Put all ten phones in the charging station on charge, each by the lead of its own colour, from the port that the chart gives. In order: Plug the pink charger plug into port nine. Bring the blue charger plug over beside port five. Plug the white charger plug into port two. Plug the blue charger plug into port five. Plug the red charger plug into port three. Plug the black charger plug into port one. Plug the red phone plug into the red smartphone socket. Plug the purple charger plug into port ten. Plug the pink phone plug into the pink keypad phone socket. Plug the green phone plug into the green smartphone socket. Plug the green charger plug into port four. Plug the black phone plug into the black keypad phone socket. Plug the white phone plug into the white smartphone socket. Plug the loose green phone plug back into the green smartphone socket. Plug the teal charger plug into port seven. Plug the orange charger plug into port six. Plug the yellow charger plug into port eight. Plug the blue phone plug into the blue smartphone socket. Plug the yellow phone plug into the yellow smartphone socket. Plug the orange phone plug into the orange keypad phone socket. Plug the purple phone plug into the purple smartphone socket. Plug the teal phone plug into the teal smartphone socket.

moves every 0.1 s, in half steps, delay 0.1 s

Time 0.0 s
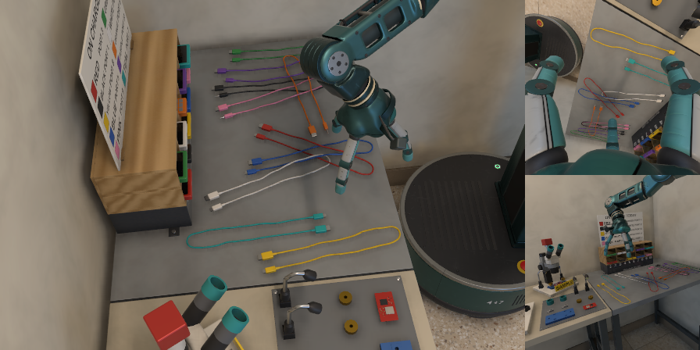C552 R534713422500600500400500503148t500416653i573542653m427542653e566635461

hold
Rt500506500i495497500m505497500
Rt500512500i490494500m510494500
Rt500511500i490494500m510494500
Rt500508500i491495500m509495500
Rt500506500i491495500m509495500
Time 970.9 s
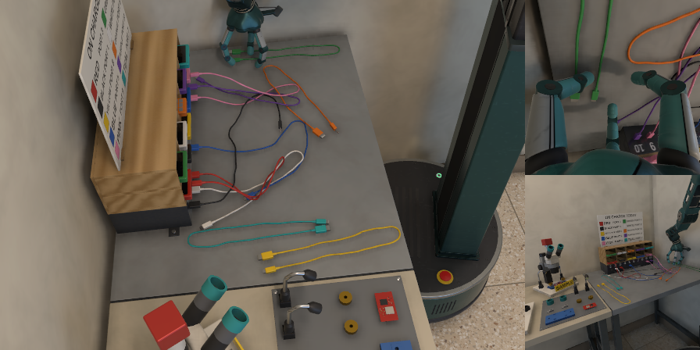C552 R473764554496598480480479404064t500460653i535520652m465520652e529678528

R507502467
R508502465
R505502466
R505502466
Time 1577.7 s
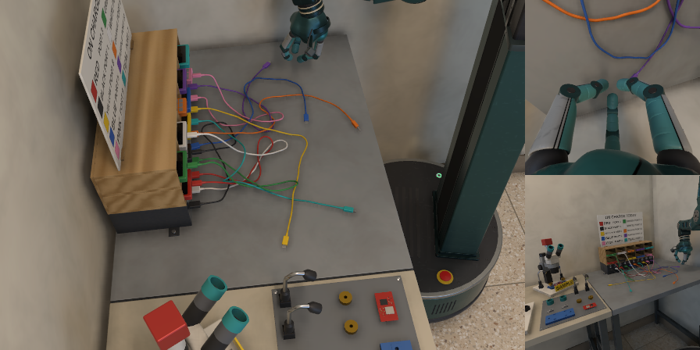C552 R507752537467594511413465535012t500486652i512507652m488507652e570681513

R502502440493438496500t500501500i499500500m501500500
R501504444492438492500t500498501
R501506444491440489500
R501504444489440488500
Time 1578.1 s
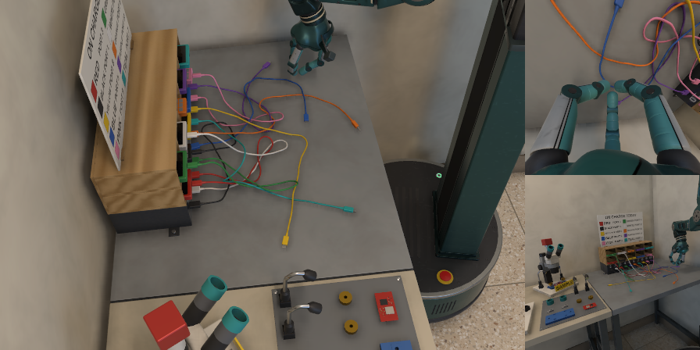C552 R507753526471596494404471500011t500486652i512507652m488507652e569681512

R499504444489440487500
R500506442488442484500
R500510440489446480500
R499516446491456481500
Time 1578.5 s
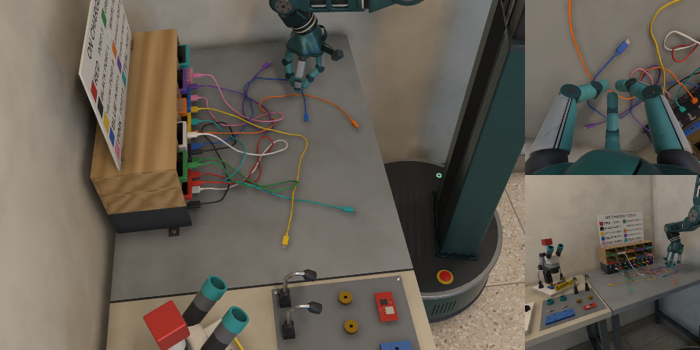C552 R508755511492597476411482458012t500485652i512507652m488507652e562679512

R498520454493468481500
R499514473495482488500
hold
hold
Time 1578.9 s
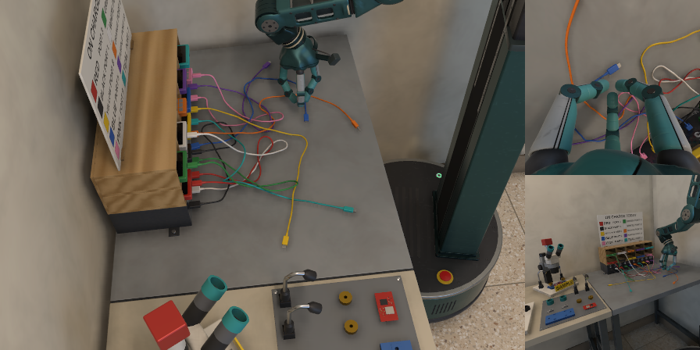C552 R508757506501596473415487449012t500485652i512507652m488507652e554678511

hold
hold
Ri505503499
hold
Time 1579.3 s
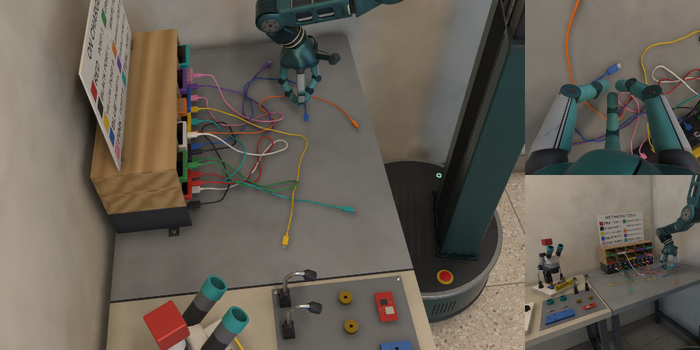C552 R508757507501596473415486449014t500485652i514508651m488507652e555678511

Ri505503499
Ri507504501
Ri507504501
hold
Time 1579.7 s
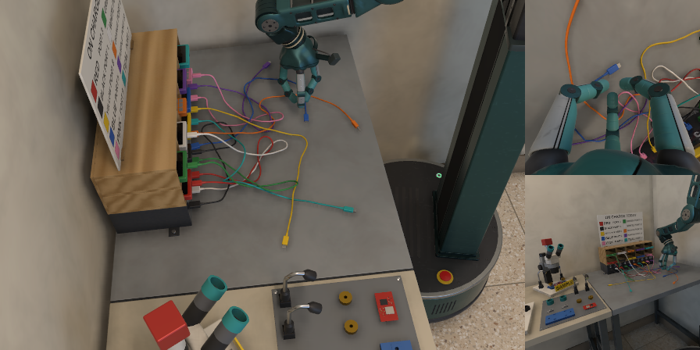C552 R508757507501596473415486449019t500485652i521512652m488507652e555678511

Ri503502501
hold
hold
R507510496509502505500
R513520489519502507500
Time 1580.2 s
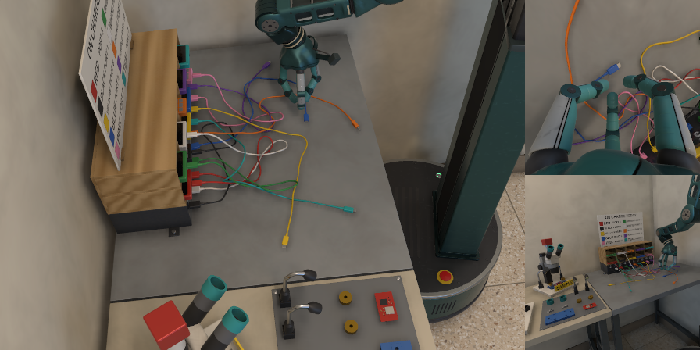C552 R508757507501596473415486449021t500485652i524514653m488507652e556678510

R518524486523500508500
R516524488523500508500
R508524492523502507500
R503522497522502502500
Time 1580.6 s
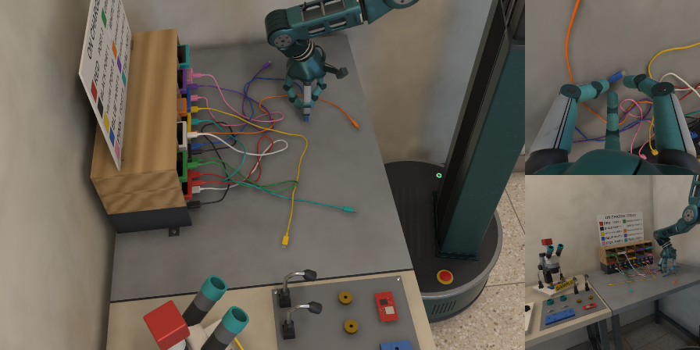C552 R511763505494600492415491448021t500485652i524514653m488507652e560679508

R499516498
R500512500504500499500
R500508500
R500508500
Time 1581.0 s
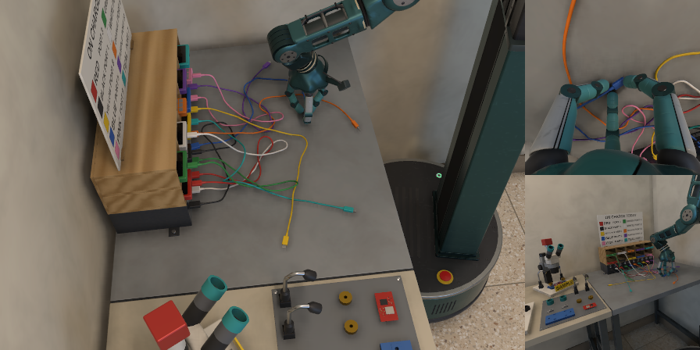C552 R511766504494600498415494447022t500485652i525514652m488507652e558678506

Ri498499500
hold
hold
hold
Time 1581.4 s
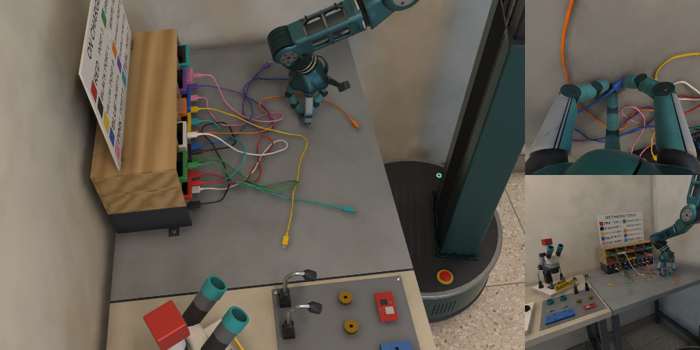C552 R511766504494600497415494447021t500485652i524514652m488507652e558678506

hold
hold
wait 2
R501504502508500500500
R499502502513500499500
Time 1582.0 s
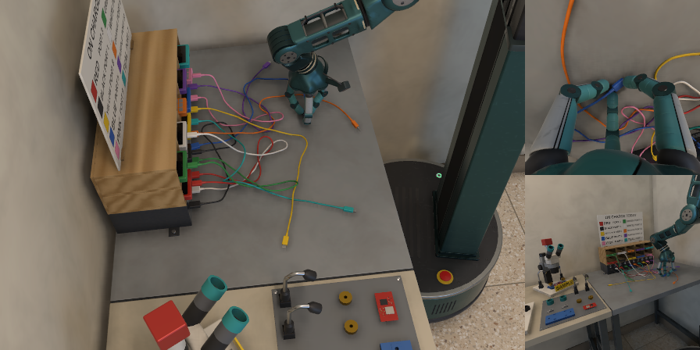C552 R511766504494600499415494447021t500485652i524514652m488507652e558678506

hold
hold
hold
R501504504502500501500
hold
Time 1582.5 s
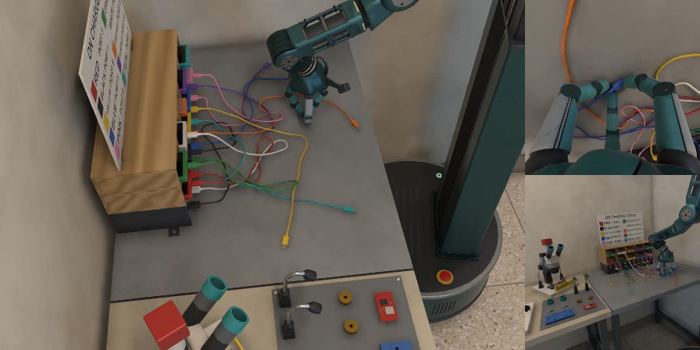C552 R511765504494600502415496447021t500485652i524514652m488507652e557678505

hold
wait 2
Rt500507500m505497499
hold
Rt500505500m506497499
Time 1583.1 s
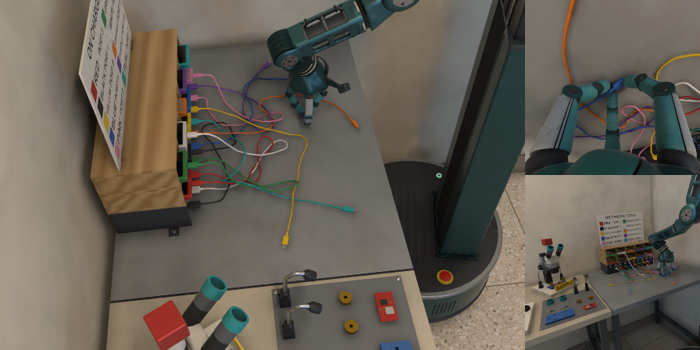C552 R511765504494600502415496447016t500489653i524514652m491505652e557678505

Rt500504499m505497499
R499506502t500506498m506497499
Rt500507497
Rt500508497m507496497
Rt500509496m509495495
Rt500510495m510494494
hold
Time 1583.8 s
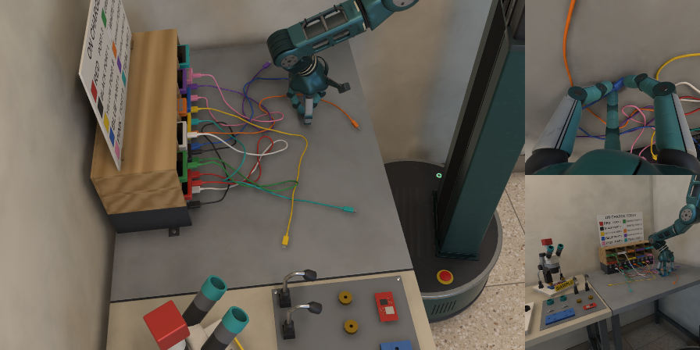C552 R511765504494600502415496447014t500491653i525514652m492505653e557678505

hold
R501498502498500499500
R501490502494500498500
R499480502486500498500t500500499m503498498
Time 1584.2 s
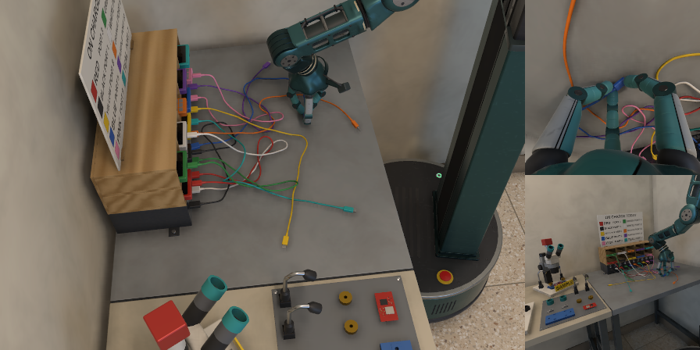C552 R511765504494600501415496447013t500492653i524514653m492504653e558679506

R499474504481500501500m504498497
R501482504485498500500m505497496
Rt500503499m507496496
R499498498500500500500t500505498m508495495
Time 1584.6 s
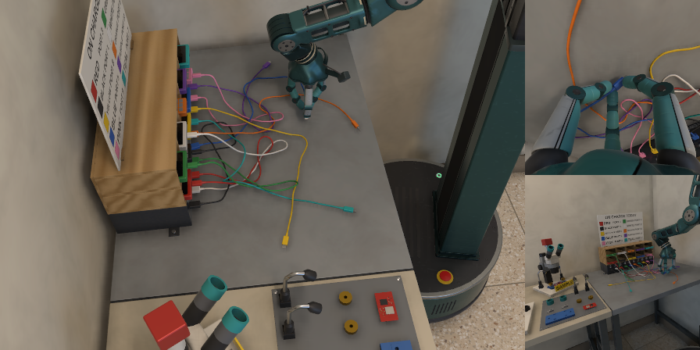C552 R511761505495599490416491447013t500490653i523513652m493504652e561679508

R499500498t500506498m509495495
hold
hold
hold
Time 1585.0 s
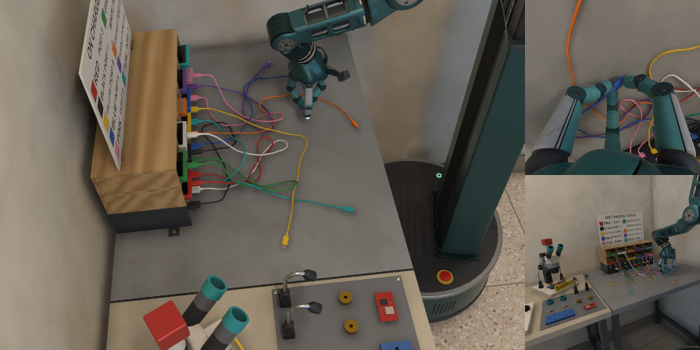C552 R511761504495599491415491447011t500491653i523513652m495503651e561679508

hold
hold
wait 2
Rt500502499i495497501m499501501
Rt500503499m498501502
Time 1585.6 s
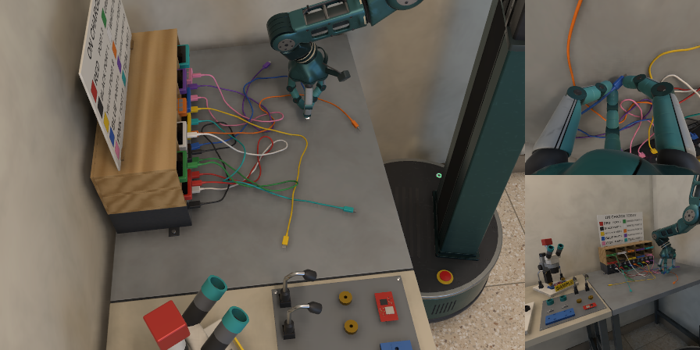C552 R511761504495599491415491447011t500491653i523513653m495503651e561679508

Rt500504498
Rt500505497
Rm501499499
Rt500500499
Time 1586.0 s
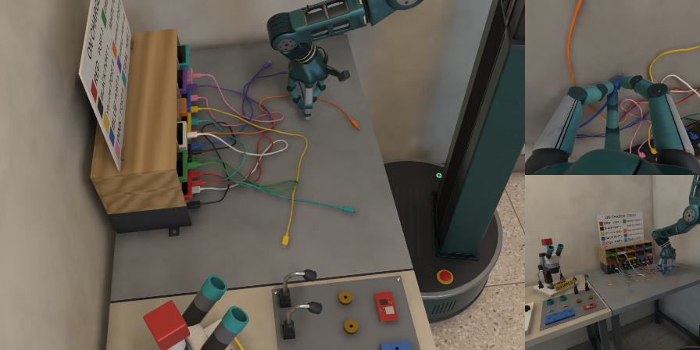C552 R511761505495599491415491447007t500494651i519511654m493504653e561679508

Rt500497502
Rt500495503i498499500
Rt500498502
hold
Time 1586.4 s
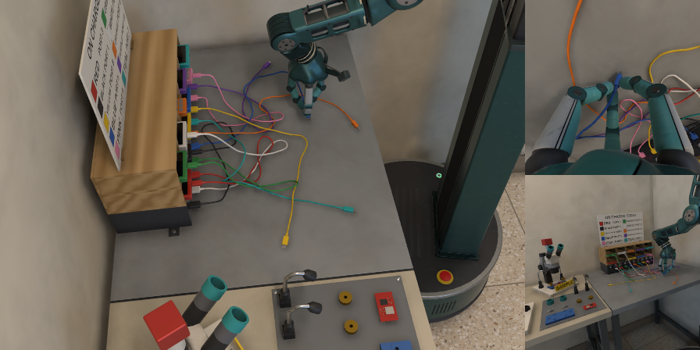C552 R511761504495599491415491447008t500491653i518510654m493504652e561679508

hold
Rt500501499
hold
hold
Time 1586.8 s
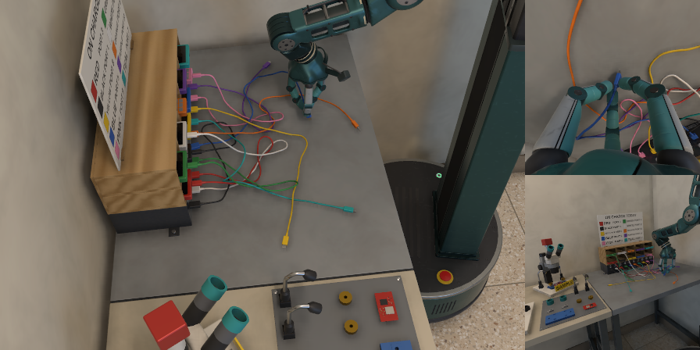C552 R511761504495599491415491447008t500491653i517510654m493504652e561679508

hold
Ri504502499
Ri505503499
hold
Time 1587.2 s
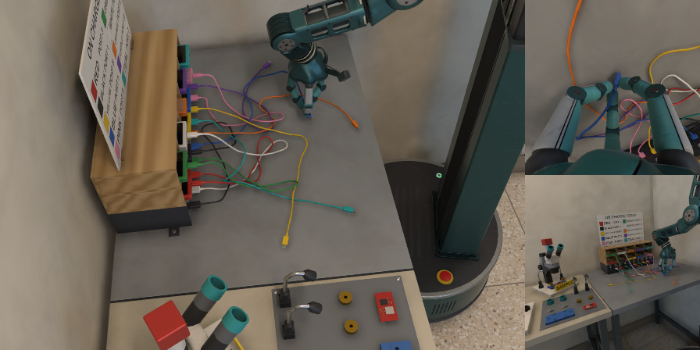C552 R511761504495599491415491447010t500491653i520511653m493504652e561679508

Ri504502500
hold
hold
hold
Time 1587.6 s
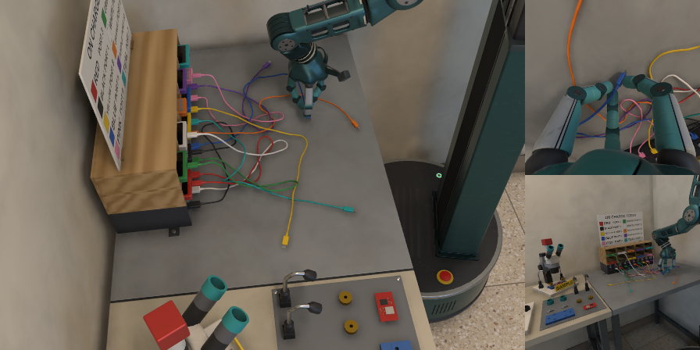C552 R511761504495599491415491447013t500491653i523513653m493504652e561679508

hold
hold
R500508500504500499500
R501516498510500501500
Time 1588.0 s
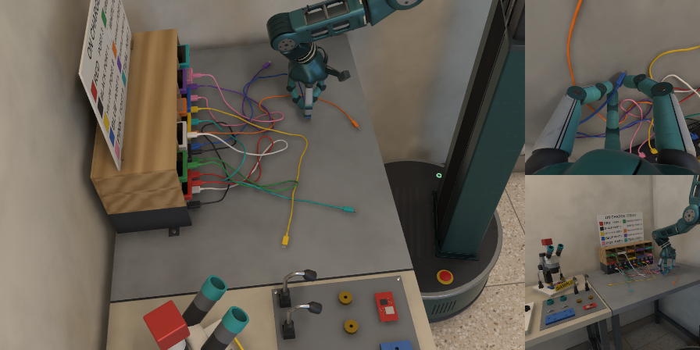C552 R511762505495600492415492447013t500491653i524514653m493504652e560679508

R499512498
hold
hold
hold
Rt500494499m495503500
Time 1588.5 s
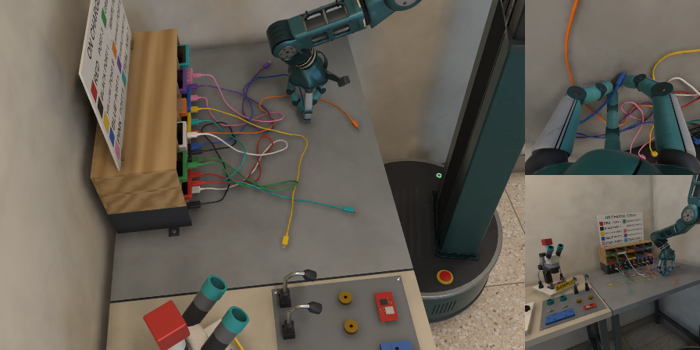C552 R511763504494600495415493447013t500491652i524514653m493504652e559679507

hold
Rt500492500
Rm495503501
hold
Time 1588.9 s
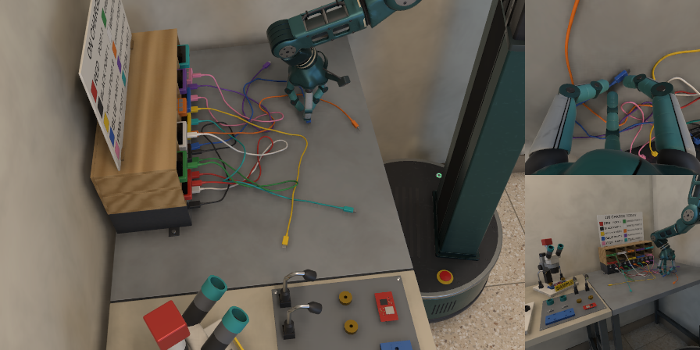C552 R511763504494600495415493447022t500483652i524514653m488507652e560679507

Rm497502500
hold
hold
hold
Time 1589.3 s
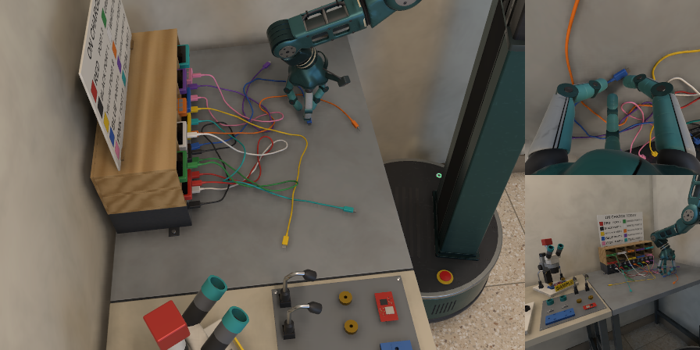C552 R511763504494600495415493447025t500482652i524514653m485509652e560679507

hold
hold
hold
hold
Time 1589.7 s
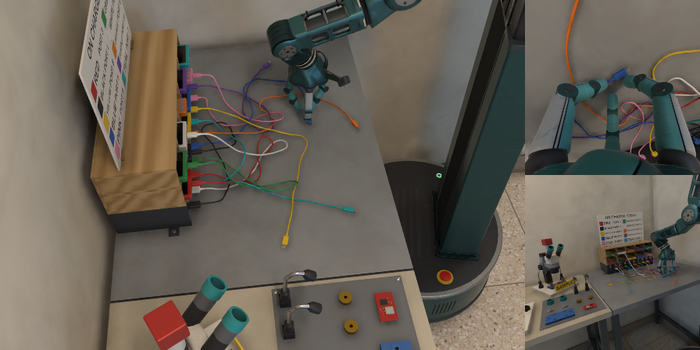C552 R511763504494600495415493447025t500482652i524514653m485509652e560679507

hold
hold
hold
hold
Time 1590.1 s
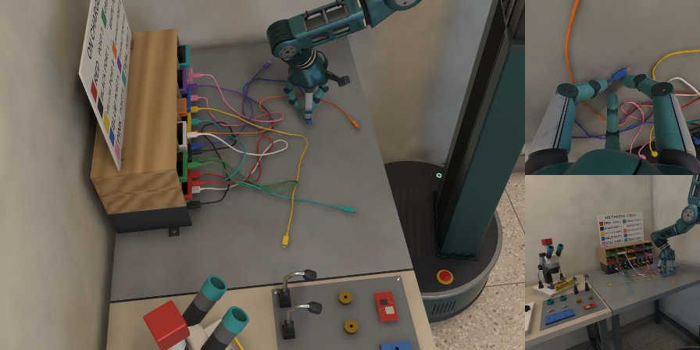C552 R511763504494600495415493447025t500482652i524514653m485509652e560679507

hold
hold
Rt500502500i498499499m501499500
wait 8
R507506491510490493500
R511510484518480488500
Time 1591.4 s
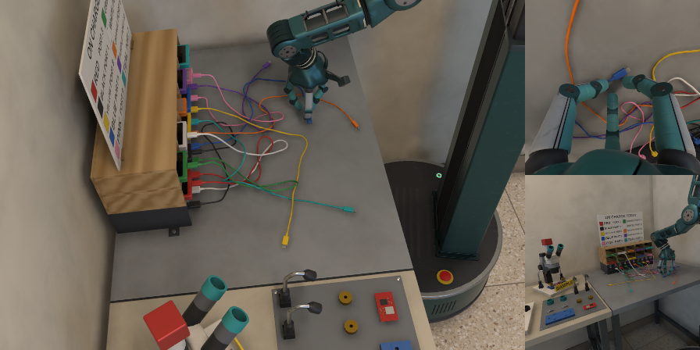C552 R511763504495600496416494447022t500484652i522513652m486508652e558679506

R506510485521484491500
R503508490519494499500
R502508499512500501500i502501501
R501510502i503502502
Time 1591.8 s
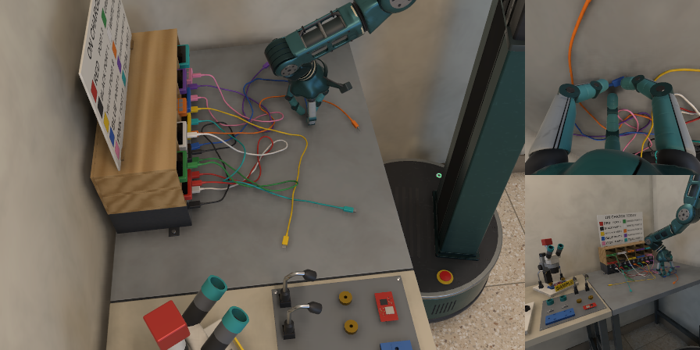C552 R513765502499600510421505439020t500484652i519511650m486508652e555677502

Ri503502502
Ri502501502
hold
hold
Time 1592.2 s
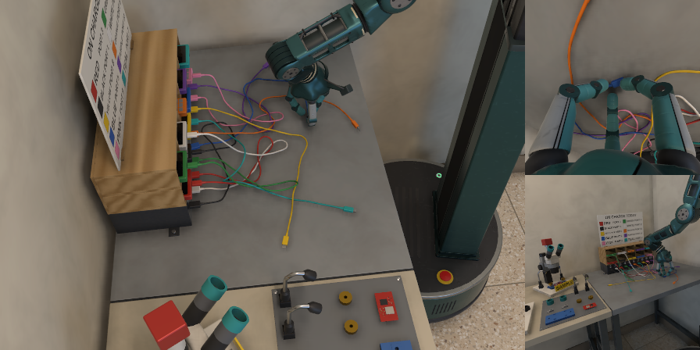C552 R513765502499600510421505439020t500484652i519511650m486508652e554677502

Ri501501502
hold
Ri501500502
hold
Ri500500502
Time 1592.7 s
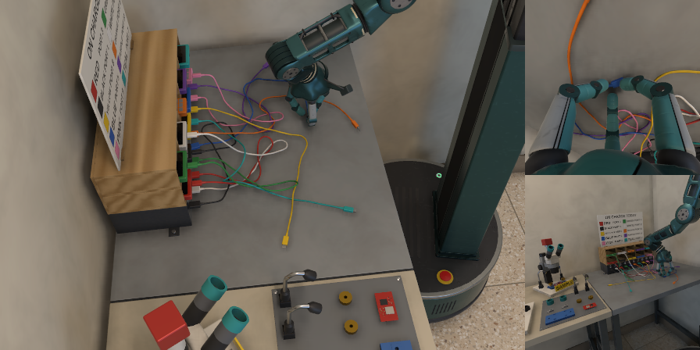C552 R513765502499600510421505439019t500484652i518510649m486508652e554677502

R501504504i501501502
R501496502i503502502
R498488506494500498500i505503503
R491478510482500497500i507504503
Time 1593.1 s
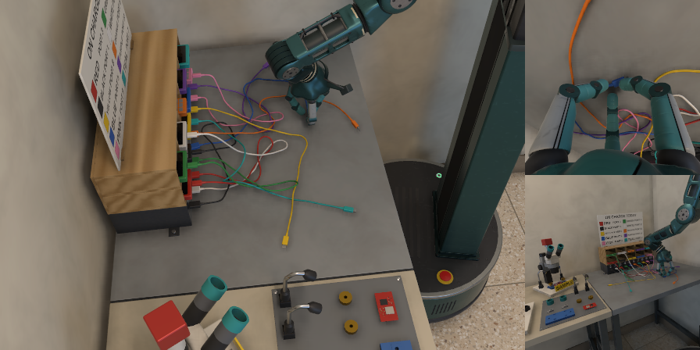C552 R512764502500600509421505439020t500484652i520511651m486508652e555678503

R485470515472500496500i504502502
R485468517468500497500i501500500
R488474513474500497500
R494486507486500498500
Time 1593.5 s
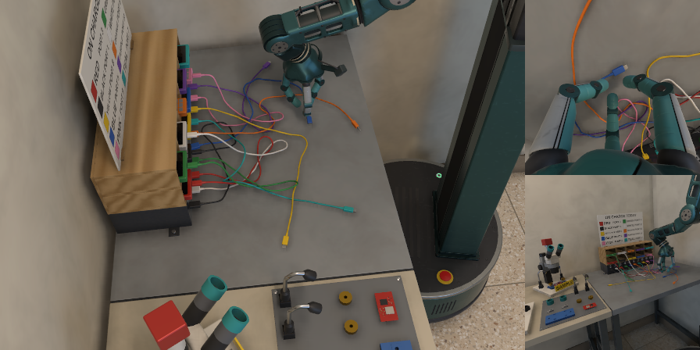C552 R510757505502599487421494439023t500484652i523513652m486508652e557678507

hold
Ri499500500
hold
hold
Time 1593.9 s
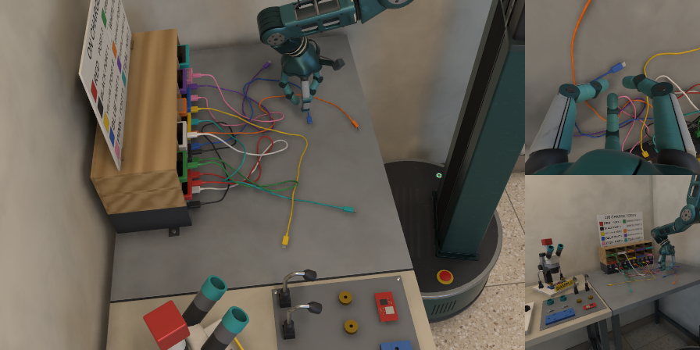C552 R509757505502599486421493439022t500484652i522513652m486508652e556678508

hold
hold
hold
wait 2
R514518487512506501500
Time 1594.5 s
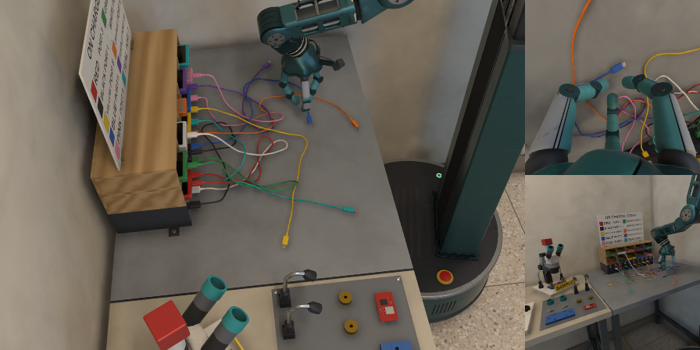C552 R509757505502599486421493439022t500484652i522513652m486508652e556678508

R525536478526510503500
R522536481529508502500
R507526490524504503500
R499516496514500502500
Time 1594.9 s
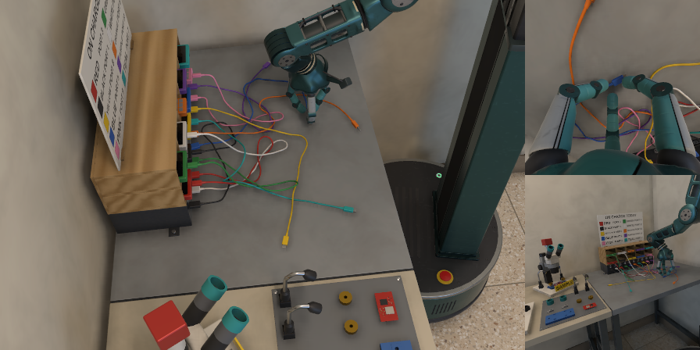C552 R513764502500600505418503443022t500484652i522513652m486508652e556678504

R498512499
R499508502
R501508502i500500501
hold
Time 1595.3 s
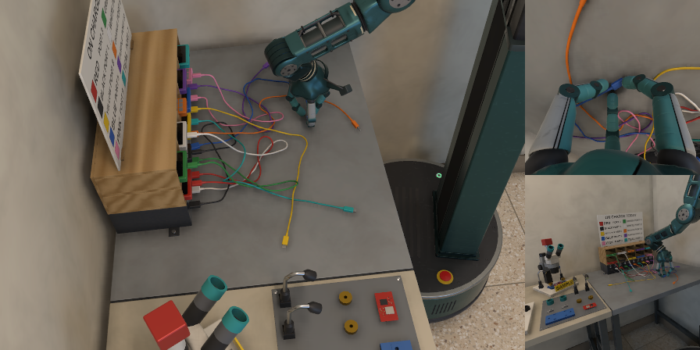C552 R513765501500600506418503443022t500484652i522513652m486508652e555677503

Ri500500502
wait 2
Ri500500501
R501506504
hold
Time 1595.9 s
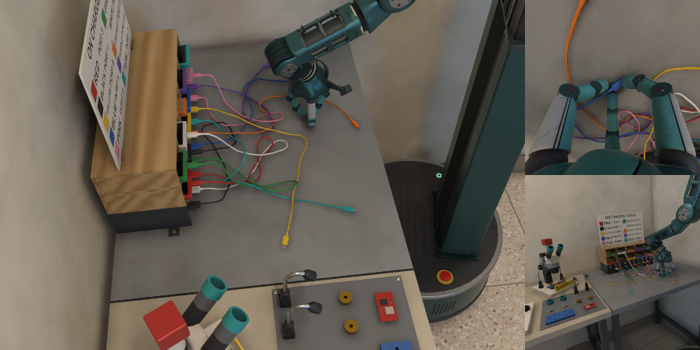C552 R513765501500600506418503443022t500484652i522513652m486508652e555677503

hold
hold
R501506504
R500506506500500500500
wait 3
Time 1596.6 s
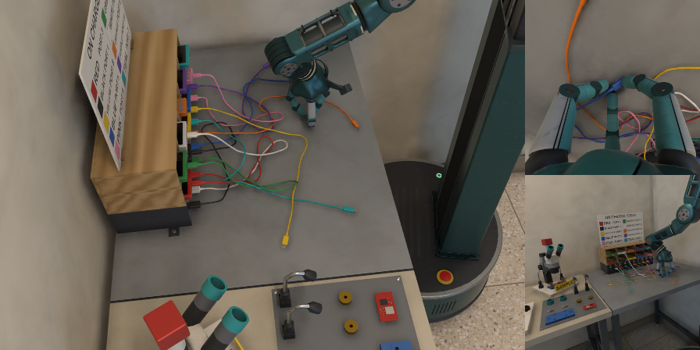C552 R513765502500600505418503443023t500484652i523513652m486508652e555677504

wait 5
Rt500506501m505497501
hold
Rt500506500m506497499
Rt500505499m506497498
Rt500507497
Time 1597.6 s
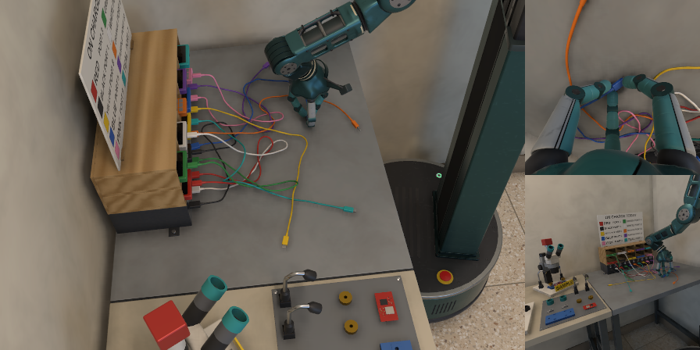C552 R513765502500600505418503443016t500489653i523513652m491505653e555677504

Rt500509497m507496497
Rt500511495m509495495
Rt500512494m510494494
Rt500512493
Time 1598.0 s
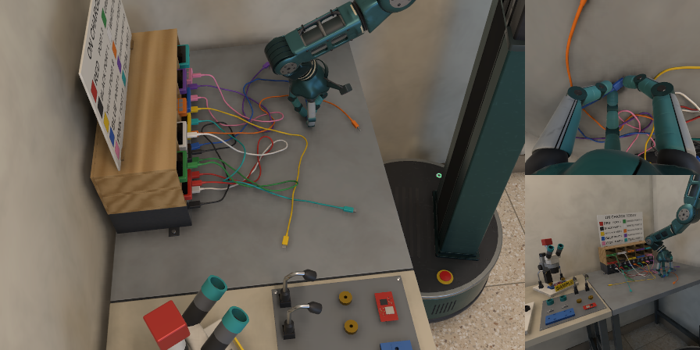C552 R513765502500600505418503443014t500491653i523514653m492505653e555677504

hold
hold
R501500502498500499500
R501490504494500498500
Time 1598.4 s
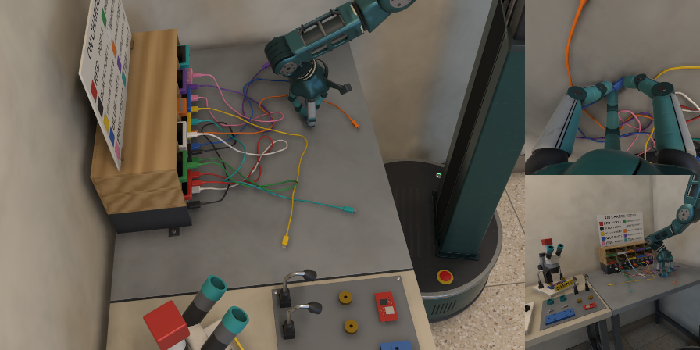C552 R513765502500600505418503443014t500491653i524514653m492505653e555678504

R501480504486500498500t500501500m504498498
R499474504480500498500m506496497
R501482504486500498500m509495495
R502492501t500502499m510494494
